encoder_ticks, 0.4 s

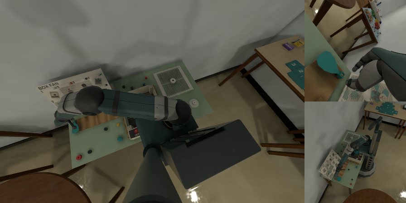R joints -67 63 71 6 -28, 348 663 828, 30 -1 -95, 2 100 0, 14, tips 15 26 124, 15 67 126, 6 44 74. Torso joints 648. Base. Camera -8 153 1573, 34 -13 -93, -37 -93 0
1289,2765,2858,2111,1728,14,15,26,124,15,67,126,6,44,74,648,0,0,2048

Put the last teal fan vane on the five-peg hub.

1288,2833,2798,2100,1729,14,15,26,124,15,67,126,6,44,75,647,0,0,2048
